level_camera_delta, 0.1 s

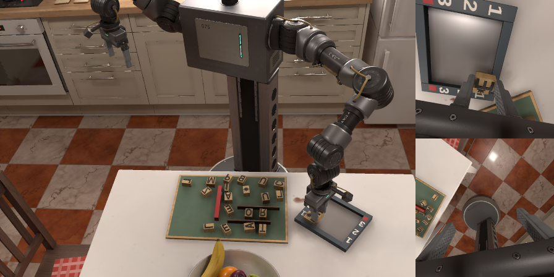R -407 807 1383, 0 100 0, -66 0 75, 110. L 251 1181 910, 0 100 0, -73 0 -68, 35. Camera 1999, -7 66 74, 99 10 0

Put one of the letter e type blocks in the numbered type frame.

R499500500 L511506495499494500494
